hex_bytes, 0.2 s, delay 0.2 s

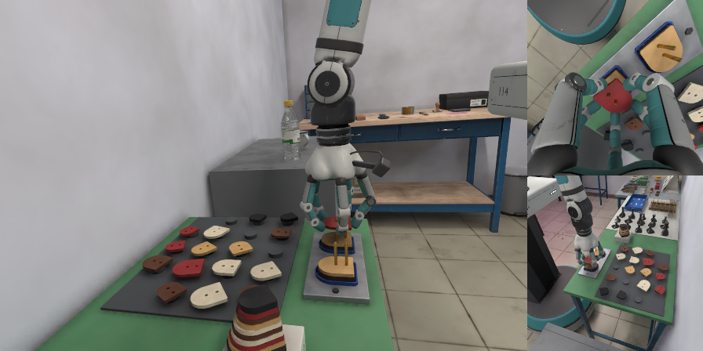R 118 244 545, 0 100 0, -95 0 32, 48, tips 0 -32 147, 31 -10 146, 20 26 146, -18 25 146, -30 -10 146. Base. Camera 303, -2 26 97, 100 9 0

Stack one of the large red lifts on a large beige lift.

7FF80686E800800800C988007A88248747E683284C8618317AE86283378C7EE829800800800
